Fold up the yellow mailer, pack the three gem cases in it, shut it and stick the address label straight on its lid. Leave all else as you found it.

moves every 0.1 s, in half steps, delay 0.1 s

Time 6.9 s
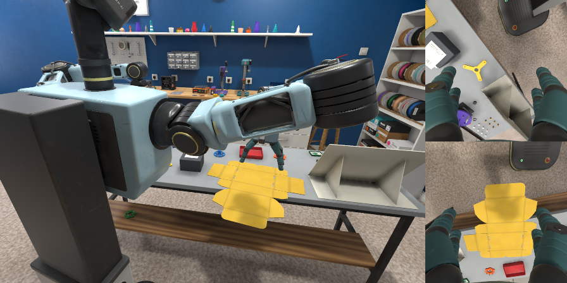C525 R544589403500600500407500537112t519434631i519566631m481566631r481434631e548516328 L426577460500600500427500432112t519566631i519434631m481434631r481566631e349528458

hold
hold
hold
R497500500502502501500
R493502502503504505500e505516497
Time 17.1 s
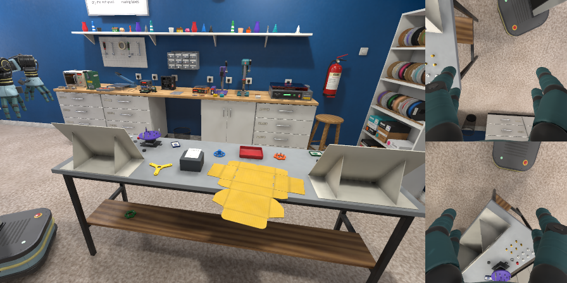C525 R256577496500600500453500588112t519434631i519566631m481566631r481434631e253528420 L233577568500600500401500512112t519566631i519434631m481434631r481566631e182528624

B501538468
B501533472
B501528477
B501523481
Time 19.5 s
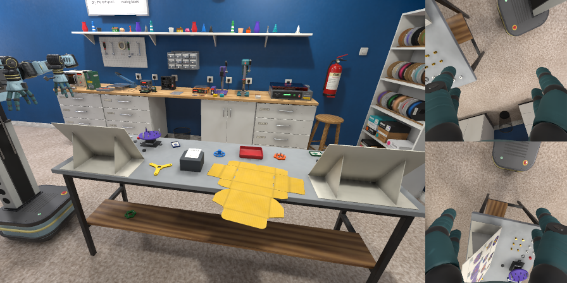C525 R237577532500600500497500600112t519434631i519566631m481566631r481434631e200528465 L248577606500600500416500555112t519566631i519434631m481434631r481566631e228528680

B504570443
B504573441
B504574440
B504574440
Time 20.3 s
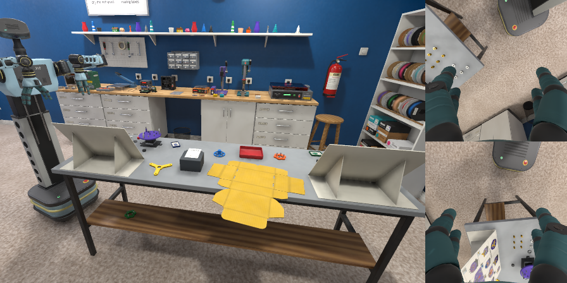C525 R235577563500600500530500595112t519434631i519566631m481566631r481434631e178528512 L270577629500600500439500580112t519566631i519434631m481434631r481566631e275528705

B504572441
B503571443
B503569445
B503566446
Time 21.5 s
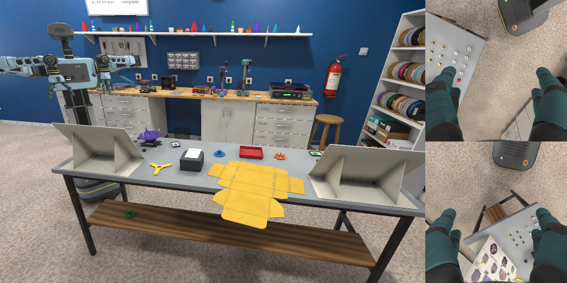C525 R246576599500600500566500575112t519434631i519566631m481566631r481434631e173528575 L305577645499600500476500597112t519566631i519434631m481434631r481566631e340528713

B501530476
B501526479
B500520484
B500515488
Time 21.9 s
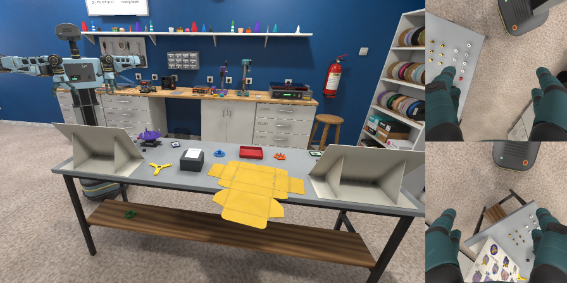C525 R249577603500600500571500571112t519434631i519566631m481566631r481434631e174528584 L310577646499600500482500598112t519566631i519434631m481434631r481566631e349528711

B500509493
hold
hold
hold
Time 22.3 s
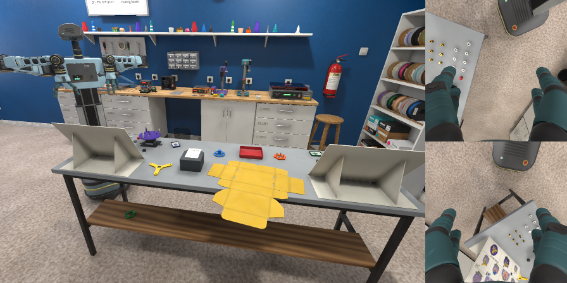C525 R249577604500600500572500570112t519434631i519566631m481566631r481434631e175528586 L311577647500600500484500599112t519566631i519434631m481434631r481566631e351528711

B500502499
B501507495
B501514489
B502521483
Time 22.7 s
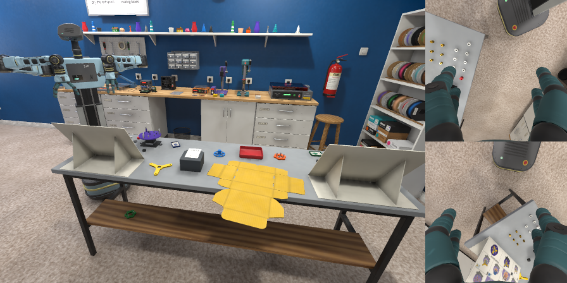C525 R249577605500600500572499569112t519434631i519566631m481566631r481434631e176528588 L312577646500600500485500599112t519566631i519434631m481434631r481566631e354528711

B503528478
B504535473
B504542467
B505548462
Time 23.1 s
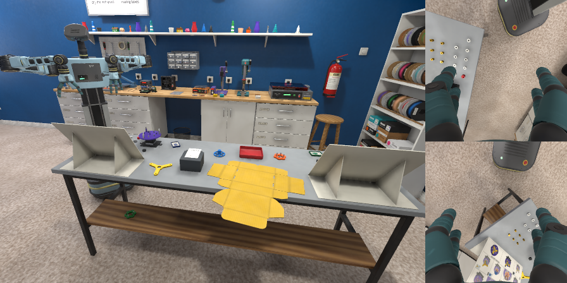C525 R254577610500600500577499563112t519434631i519566631m481566631r481434631e180528598 L320577646500600500492500600112t519566631i519434631m481434631r481566631e366528708

B506553458
B507558455
B508562451
B509565448
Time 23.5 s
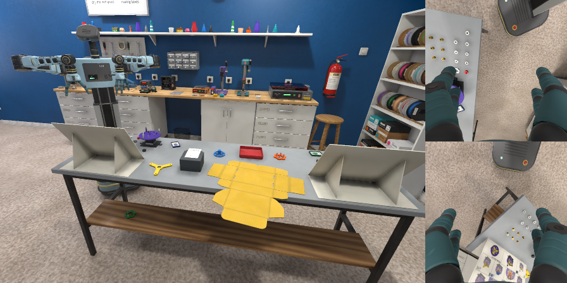C525 R264577617500600500585500553112t519434631i519566631m481566631r481434631e188528615 L333577645500600500505500600112t519566631i519434631m481434631r481566631e387528700

B509568446
B509570444
B510572443
B510572443
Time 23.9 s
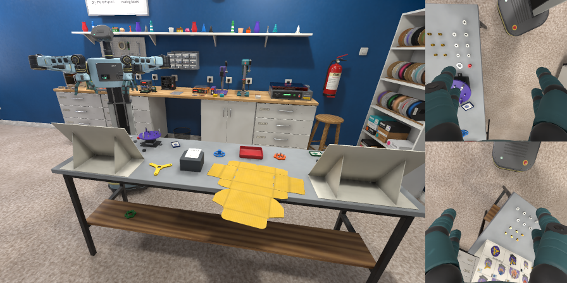C525 R276576625500600500592500539112t519434631i519566631m481566631r481434631e201528635 L349577641500600500521500598112t519566631i519434631m481434631r481566631e411528687

B509572444
B509571444
B509569446
B509566448
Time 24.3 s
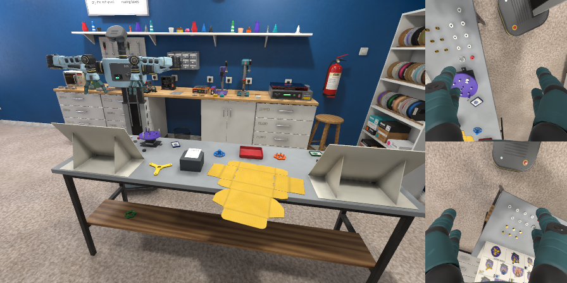C525 R290576630500600500597500524112t519434631i519566631m481566631r481434631e217528652 L365577635500600500536500593112t519566631i519434631m481434631r481566631e433528670

B508562451
B507558453
B507554457
B506549462
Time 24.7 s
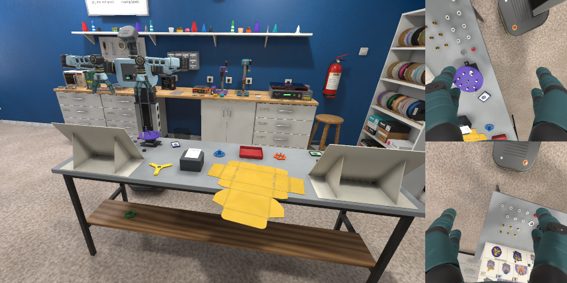C525 R302577632500600500599500511112t519434631i519566631m481566631r481434631e233528664 L377577627500600500548500588112t519566631i519434631m481434631r481566631e449528653

B505543467
B503536472
B503529476
B502522482
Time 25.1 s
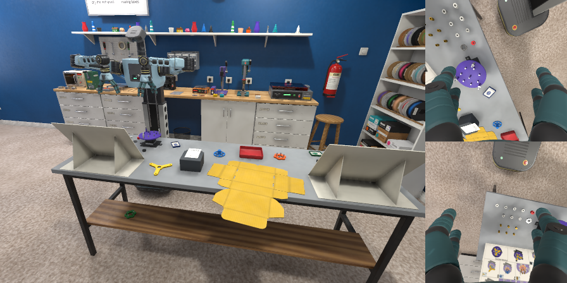C525 R311576633500600500600500502112t519434631i519566631m481566631r481434631e243528671 L385577622500600501555500583112t519566631i519434631m481434631r481566631e458528642

B502515488
B501508494
B500504498
B500504500
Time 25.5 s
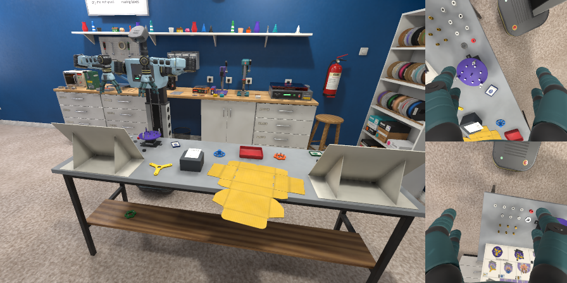C525 R312577633500600500600500500112t519434631i519566631m481566631r481434631e246528672 L386577620500600501557500582112t519566631i519434631m481434631r481566631e460528638

B501508500
B501514499
B501519498
B502523498
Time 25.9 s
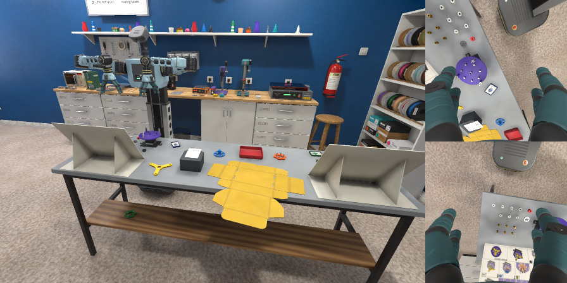C525 R316577632501600500600499500112t519434631i519566631m481566631r481434631e251528671 L390577619500600500558500582112t519566631i519434631m481434631r481566631e465528637

B503527498
B503532497
B503536496
B503540496
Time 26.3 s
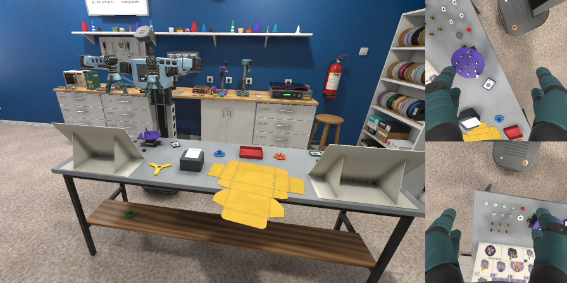C525 R328577629501600500600499499112t519434631i519566631m481566631r481434631e263528669 L402577615500600500558500581112t519566631i519434631m481434631r481566631e476528633

B504543496
B504547496
B504551496
B504554496
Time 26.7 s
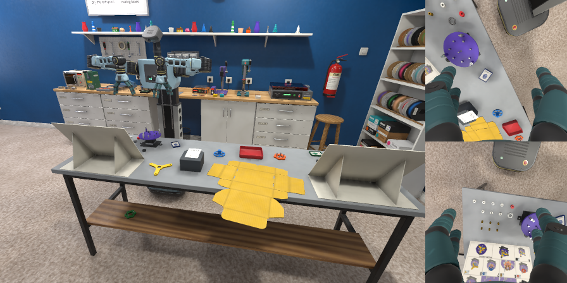C525 R345577625500600500600500498112t519434631i519566631m481566631r481434631e281528665 L419577610500600500559500581112t519566631i519434631m481434631r481566631e494528627

B505557495
B506560494
B506563494
B506565494
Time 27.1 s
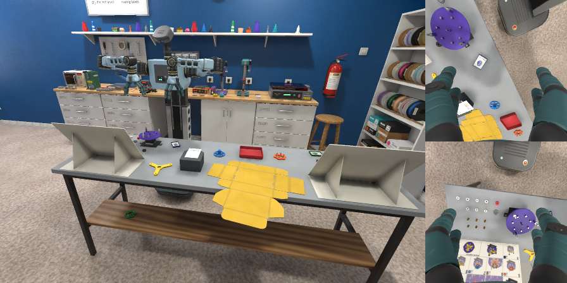C525 R367577619500600500600500496112t519434631i519566631m481566631r481434631e303528660 L441577603500600500560500580112t519566631i519434631m481434631r481566631e516528618

B506568494
B506570494
B506571494
B506572494
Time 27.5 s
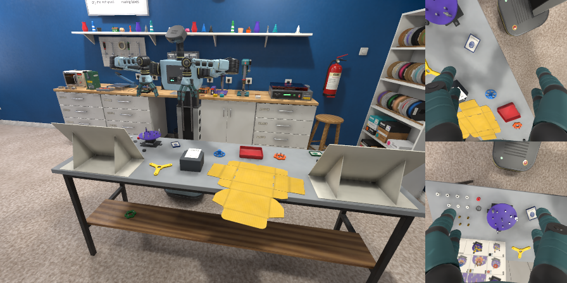C525 R393577611500600500600500495112t519434631i519566631m481566631r481434631e330528654 L466577594500600500562500579112t519566631i519434631m481434631r481566631e541528608

B506574493
B506575493
B507576493
B507576494
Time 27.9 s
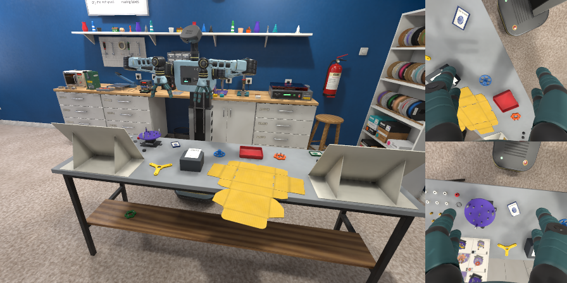C525 R421577603500600500600500493112t519434631i519566631m481566631r481434631e358528646 L493577584500600500563500577112t519566631i519434631m481434631r481566631e569528597

B507576493
B507575493
B507575493
B506574494
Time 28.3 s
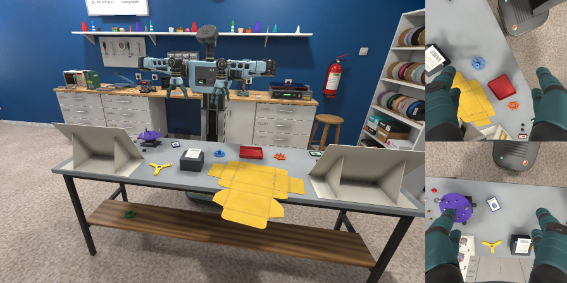C525 R448577593500600500600500491112t519434631i519566631m481566631r481434631e386528638 L521577573500600500565500576112t519566631i519434631m481434631r481566631e596528585

B506573494
B506572494
B506570493
B506568494
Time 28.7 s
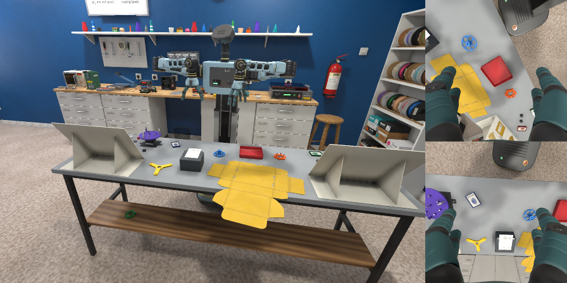C525 R475576584500600500599500489112t519434631i519566631m481566631r481434631e414528630 L547577563500600500566500575112t519566631i519434631m481434631r481566631e622528573

B506566494
B506564494
B505561494
B505558495
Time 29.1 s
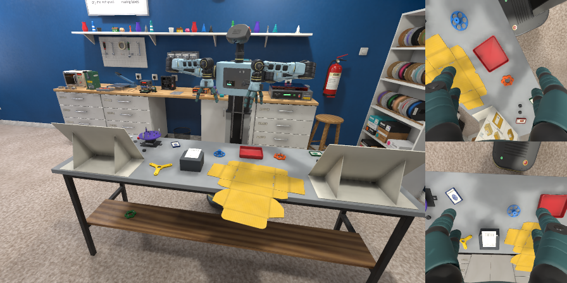C525 R498577575500600500599500487112t519434631i519566631m481566631r481434631e438528622 L570577553500600501567500574112t519566631i519434631m481434631r481566631e645528561

B505556495
B505552495
B504549496
B504545496
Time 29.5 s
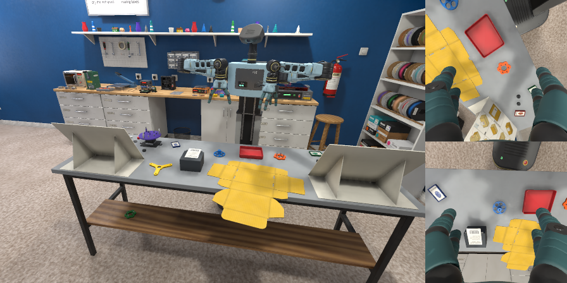C525 R517577568500600500599500486112t519434631i519566631m481566631r481434631e457528616 L589577544500600501568500573112t519566631i519434631m481434631r481566631e664528552

B504541496
B503537497
B502533498
B502529498
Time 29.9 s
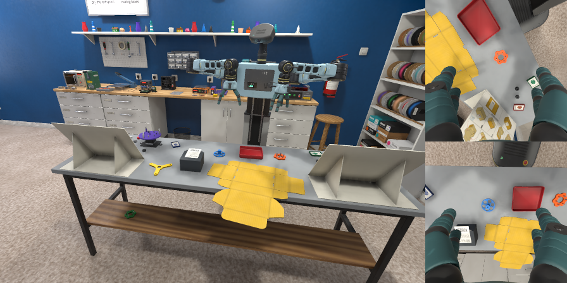C525 R531577562500600500599500485112t519434631i519566631m481566631r481434631e471528611 L602577538500600501569500572112t519566631i519434631m481434631r481566631e678528545

B502524497
B502520498
B502516499
B501511499
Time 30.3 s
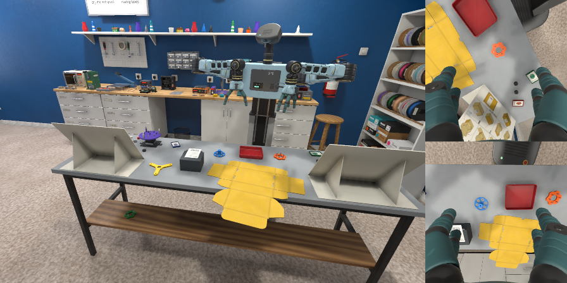C525 R538576559500600500599500484112t519434631i519566631m481566631r481434631e479528608 L609577535500600500569500572112t519566631i519434631m481434631r481566631e685528541

B500506499
hold
hold
hold
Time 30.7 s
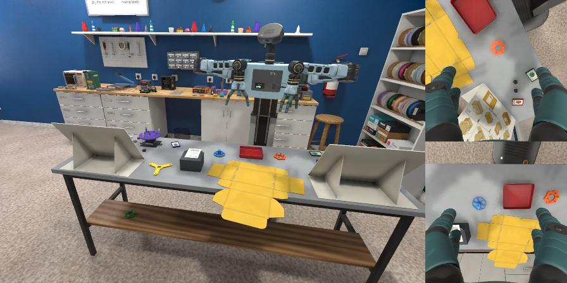C525 R540576559500600500599500484112t519434631i519566631m481566631r481434631e481528607 L611577534500600500569500572112t519566631i519434631m481434631r481566631e686528540

hold
hold
hold
hold
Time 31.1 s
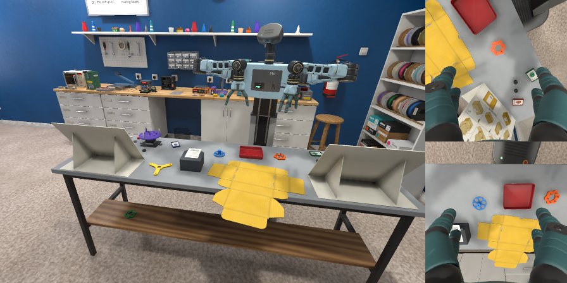C525 R539577559500600500599500484112t519434631i519566631m481566631r481434631e481528607 L610577534500600500569500572112t519566631i519434631m481434631r481566631e686528540

hold
hold
R500504503 L500504503
R502512501e501514498 L502512501e498514499
R500526503e501528498 L500526503e498526499
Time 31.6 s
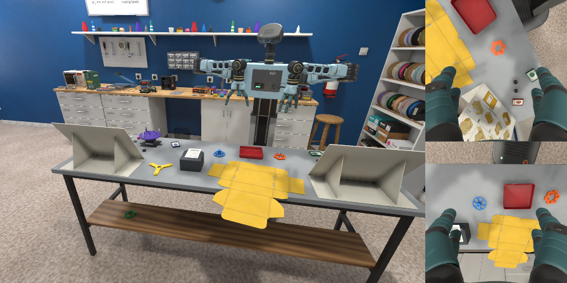C525 R539577559500600500599500484112t519434631i519566631m481566631r481434631e481529607 L610577534500600500569500572112t519566631i519434631m481434631r481566631e686528540

R500538503e501542498 L500538503e498542499
R500550503e500550500 L500550503e498550499
R500562503e500558497 L502562501e498558499
R502562501e500556497 L502562501e500556500
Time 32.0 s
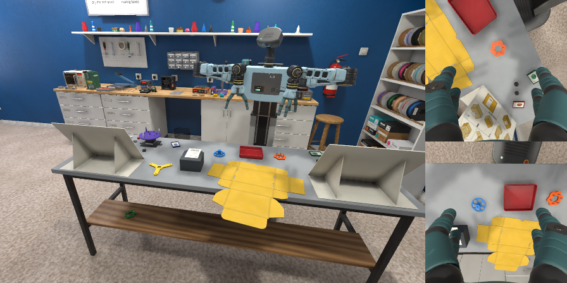C525 R539585559500600500599500484112t519434631i519566631m481566631r481434631e481536607 L610585534500600500569500572112t519566631i519434631m481434631r481566631e686536540

R502558501e501556498 L502558501e498556499
R502556501e501556498 L500556503e498556499
R500554503e500556500 L500552503e498556499
R500554503e500556500 L500554503e498556499
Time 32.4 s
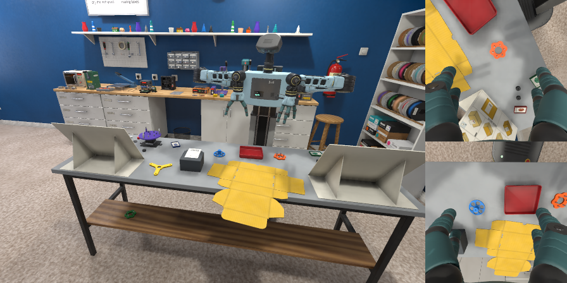C525 R540595559500600500599500484112t519434631i519566631m481566631r481434631e481545607 L610595534500600500569500572112t519566631i519434631m481434631r481566631e686545540

R499554502e500556500 L500554503e498556499
R500552503e500556500 L502554501e498554499
R500550503e501552498 L502550501e498552499
R500548503e501550498 L502548501e498550499
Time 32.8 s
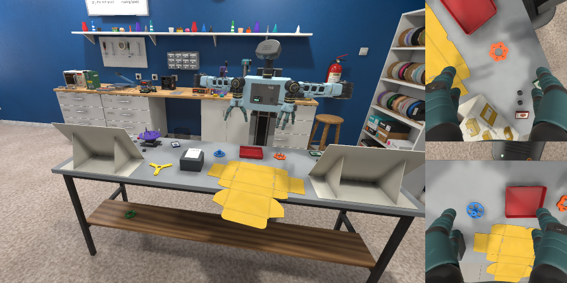C525 R539603559500600500599500484112t519434631i519566631m481566631r481434631e480554607 L610604534500600500569500572112t519566631i519434631m481434631r481566631e686554540

R500548503e501548498 L500546503e498548499
R502546501e501548498 L500546503e498548499
R502548501e501550498 L499548502e498548499
R502548501e501550498 L499548502e498550499
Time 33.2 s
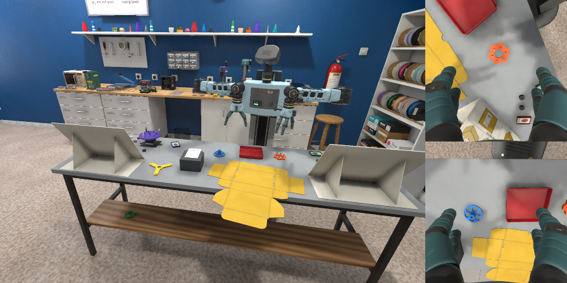C525 R539611559500600500599500484112t519434631i519566631m481566631r481434631e481562607 L610612534500600500569500572112t519566631i519434631m481434631r481566631e686562540

R499552502e500552500 L502550501e498552499
R499548502e500550500 L502548501e500550500
R500550503e500552500 L502550501e500552500
R500550503e501552498 L500550503e498552499
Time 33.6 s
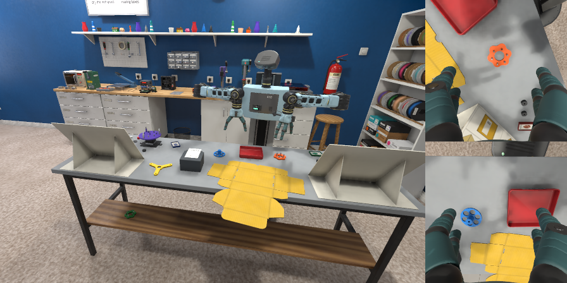C525 R539620559500600500599500484112t519434631i519566631m481566631r481434631e480570607 L610620534500600500569500572112t519566631i519434631m481434631r481566631e686570540

R502548501e501550498 L500548503e498550499
R502540501e501546498 L500540503e497546500
R502528501e501536498 L500528503e497536500
R500514503
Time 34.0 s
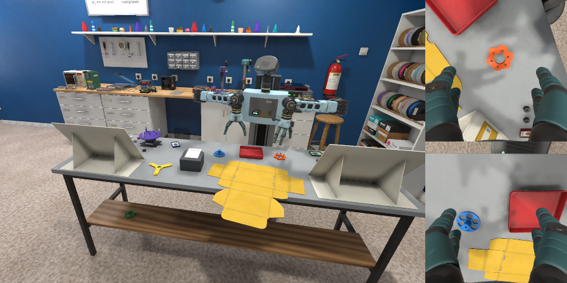C525 R539627559500600500599500484112t519434631i519566631m481566631r481434631e481578607 L610627534500600500569500572112t519566631i519434631m481434631r481566631e686578540

hold
hold
R504506498t500502500i500498500m500498500r500502500 L500512503500512500500t500498500i500502500m500502500r500498500
R508510493t500512500i500488500m500488500r500512500 L502522504500526500500t500488500i500512500m500512500r500488500
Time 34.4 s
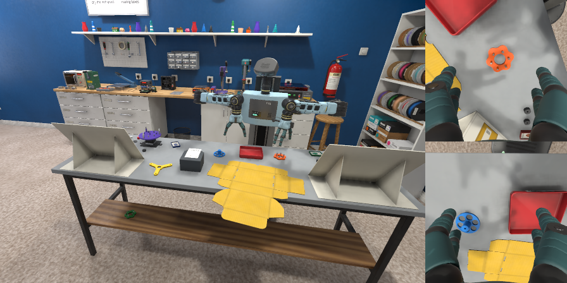C525 R539627559500600500599500484112t519434631i519566631m481566631r481434631e481579607 L610628534500600500570500571112t519566631i519434631m481434631r481566631e686579540

R510516490 L502530504500536500500
R512516489t500511500i500489500m500489500r500511500 L503532505500538500500t500489500i500511500m500511500r500489500
R512516489t500511499i500490499m500490499r500510499 L503532505500538500500t500489500i500511500m500511500r500489500
R510516488t500511500i500489500m500489500r500511500 L502532507500540500500t500489500i500511500m500511500r500489500
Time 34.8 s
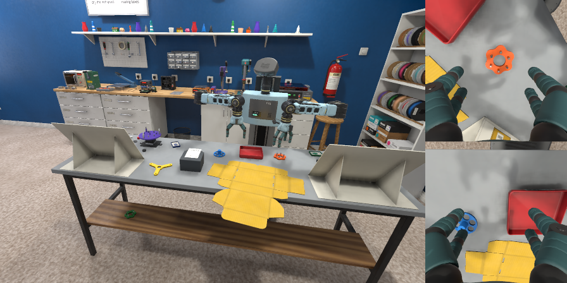C525 R541630557500600500599500484088t519448631i519552631m481553631r481448631e482580605 L611633535500600501583499555089t519552631i519447631m481447631r481553631e687581540

R510516490t500511500i500489500m500489500r500511500 L503532505499540502500t500490500i500511500m500511500r500489500
R510516490t500512500i500488500m500488500r500512500 L503532505499540502500t500497500i500505500m500505500r500495500
R510516490t500512500i500489500m500489500r500511500 L503532505499538502500t500498500i500503500m500503500r500498500
R510516488t500512500i500489500m500489500r500511500 L502532507500538500500t500497500i500505500m500505500r500496500
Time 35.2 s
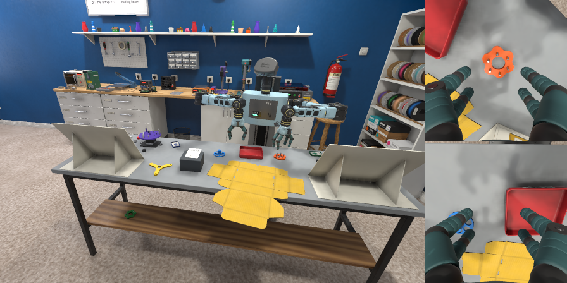C525 R543633555500600500599500484060t519463631i519540631m481540631r481460631e483581602 L611638535500600500594500535072t519543631i519456631m481456631r481544631e687584540

R512516489t500512500i500488500m500488500r500512500 L502534507500538500500t500491499i500513499m500513499r500487499
R512516489500498500500t500512500i500488500m500488500r500512500 L502536507500540500500t500498500i500503500m500503500r500496500
R510516490t500512500i500488500m500488500r500512500 L503540505500538500500t500502500i500498500m500498500r500501500e503510500
R510518490t500512500i500487500m500487500r500513500 L502544504500534500500
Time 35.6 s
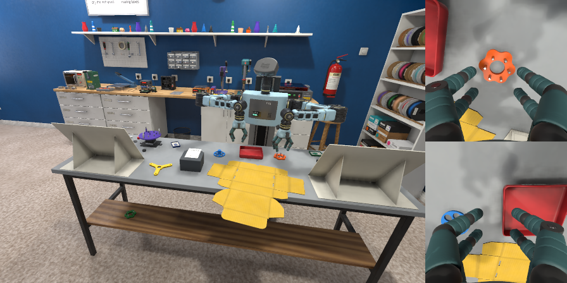C525 R545636553500600501599500485033t519477631i519527632m481527632r481473632e485582600 L611644536500600500599500513062t519539631i519462631m481462631r481538631e688587540

R510518490t500505500i500487500m500487500r500513500 L502546504500524500500
R510518490t500505500i500494500m500494500r500506500 L500546503499514502500
R509516489t500501499i500497499m500497499r500503499 L500544503
R508518491t500506499i500494498m500494498r500506498 L500540503
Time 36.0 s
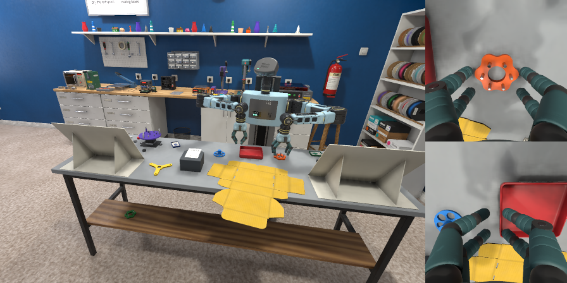C525 R546639551500600501599500485016t519485631i519517631m481517631r481483631e486583598 L611652536500600500600500503068t519542631i519458631m481458631r481541631e688589540

R508518491t500501500i500498500m500498500r500502500 L500530503
R508520493t500504499i500493498m500493498r500507498 L500522503t500494500i500505500m500505500r500495500
R507520495t500507497i500487495m500487495r500513495 L500512500t500488500i500511500m500511500r500489500
R505520497t500499500i500501500m500501500r500499500 Li500511500m500511500r500489500
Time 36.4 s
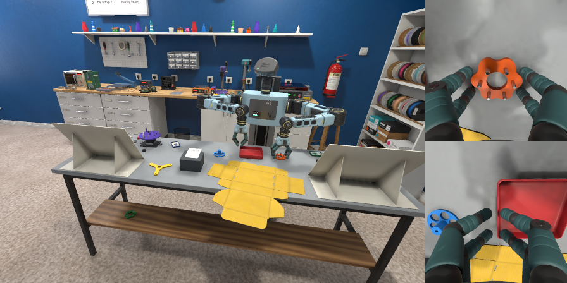C525 R547642549500600501599500485005t519489630i519510629m481510629r481490629e487584596 L612656537500600500600500502060t519538631i519462631m481461631r481540631e687591540

R503522497 L500506500500500500500t500493500i500510500m500510500r500488500
R501522498t500495502i500507503m500507503r500493503 Lt500498499i500503499m500503499r500498499
R501524498 Lt500493498i500511498m500511498r500491498
R502524501 Lt500487497i500518496m500518496r500483496
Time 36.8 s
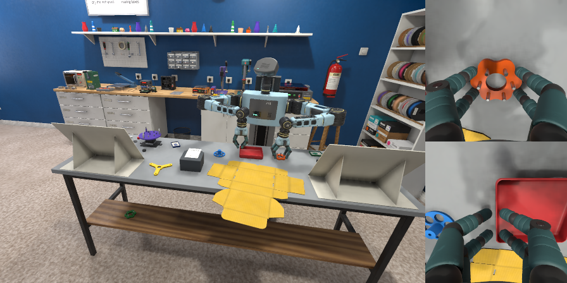C525 R548646549500600500599500485011t519486631i519513631m481514631r481486631e487586595 L611656536500600500600500502053t519535631i519465631m481465631r481536631e687591540

R502528501499500502500 Lt500485497i500521495m500521495r500479496
R500534503 Lt500487498i500520496m500520496r500481497
R502534501e503506497
R500532500t500505500i500495500m500495500r500505500 L502504501e498500499
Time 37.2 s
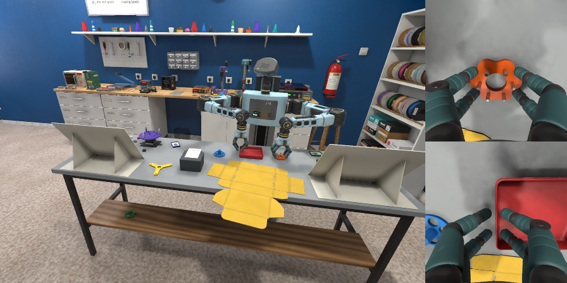C525 R548651549500600500599500485012t519486631i519514631m481514631r481486631e488588595 L611656536500600500600500502050t519533630i519467631m481466631r481534630e687591540

R500524500e503504497 L502496501
R500518500i500495500m500495500r500505500 L502488501
Rt500505500i500495500m500495500r500505500 L500472503
Rt500505500i500495500m500495500r500505500 L500454503
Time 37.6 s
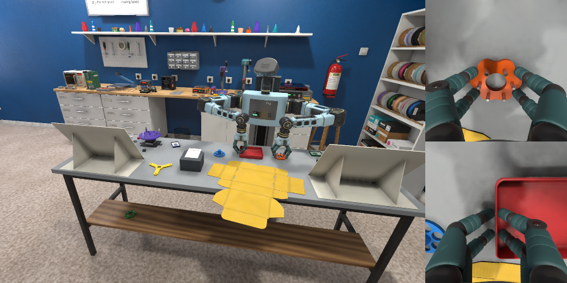C525 R548655548500600500599500485002t519491631i519509631m481509631r481491631e488589594 L612655536500600500600500502050t519533630i519467631m481467631r481534631e687591540

Ri500499500m500495500r500505500 L500442503
Rt500504498i500493497m500493497r500507497 L500442503
R500500503t500508495i500485492m500486492r500514492 L499456502
Rt500511493i500480489m500480488r500519489
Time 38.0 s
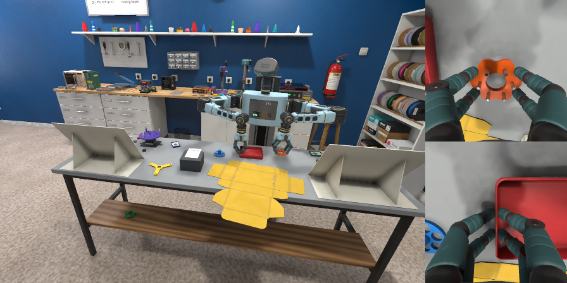C525 R548655548500600500599500485000t519493631i519508631m481508632r481493631e488589594 L612646537499600500600501502050t519533630i519467631m481467631r481534631e688588540

Rm500481489
Rm500482490r500518490
hold
R500498503
R501498508
R502498514
